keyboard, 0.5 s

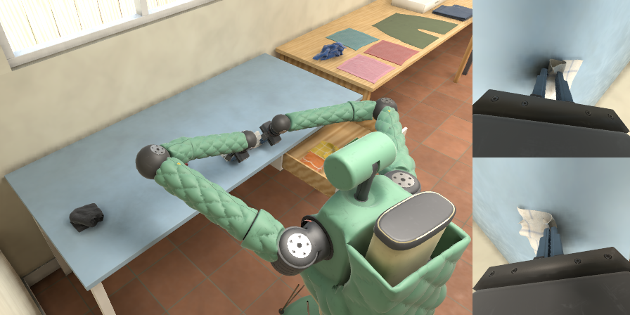R 123 1208 1506, -34 83 45, 51 56 -65, 2. L -33 1207 1385, -33 83 45, -51 -56 65, 18. Base. Camera 2031, -1 66 75, 100 1 0

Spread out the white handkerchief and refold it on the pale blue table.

R> a1 z16 L> s1
